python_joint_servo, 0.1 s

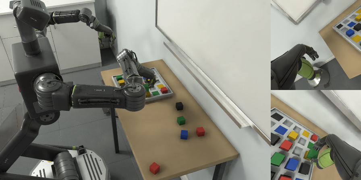R joints 85 27 -87 106 49 -92 89, 513 -67 842, -1 0 -100, 98 -20 -1, 25, tips 15 25 124, 24 65 125, 6 65 125, -10 43 55, -22 42 51. L joints 96 82 -86 121 75 -68 37, 442 339 912, 0 0 -100, -100 9 0, 37, tips 15 -21 124, 23 -73 125, 6 -73 125, -10 -41 66, -21 -39 59. Torso joints 296. Base. Camera 45 -1077 1669, 30 74 -61, 92 -40 -3
right.servo_j([1.487, 0.472, -1.521, 1.849, 0.861, -1.599, 1.554])
right.gripper.move(0.025)
right.move_thumb(0.015, 0.025, 0.124)
right.move_index(0.024, 0.065, 0.125)
right.move_middle(0.006, 0.065, 0.125)
right.move_ring(-0.010, 0.043, 0.055)
right.move_little(-0.022, 0.042, 0.051)
left.servo_j([1.682, 1.438, -1.497, 2.116, 1.308, -1.185, 0.640])
left.gripper.move(0.037)
left.move_thumb(0.015, -0.021, 0.124)
left.move_index(0.023, -0.073, 0.125)
left.move_middle(0.006, -0.073, 0.125)
left.move_ring(-0.010, -0.041, 0.066)
left.move_little(-0.021, -0.039, 0.059)
torso.move(0.296)
base.move(0.000, 0.000, 0.000)

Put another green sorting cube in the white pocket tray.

right.servo_j([1.490, 0.393, -1.545, 1.787, 0.853, -1.543, 1.521])
right.gripper.move(0.010)
right.move_thumb(0.017, 0.046, 0.118)
right.move_index(0.022, 0.054, 0.122)
right.move_middle(0.006, 0.055, 0.122)
right.move_ring(-0.010, 0.043, 0.056)
right.move_little(-0.021, 0.042, 0.051)
left.servo_j([1.685, 1.437, -1.495, 2.116, 1.311, -1.189, 0.640])
left.move_index(0.023, -0.072, 0.125)
left.move_little(-0.021, -0.040, 0.059)
torso.move(0.295)
